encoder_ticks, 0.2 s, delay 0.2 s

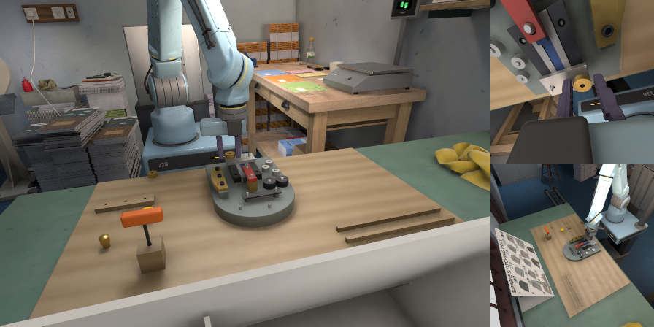R joints -11 24 14 128 -20 33 34, 412 152 76, 0 0 -100, -14 -99 0, 30. Torso joints 506. Camera 1021 46 349, -88 19 -44, 23 97 -4
1918,2320,2212,3509,1819,2427,2439,30,506

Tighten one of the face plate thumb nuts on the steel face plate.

2036,2327,2359,3533,1694,2436,1979,30,506
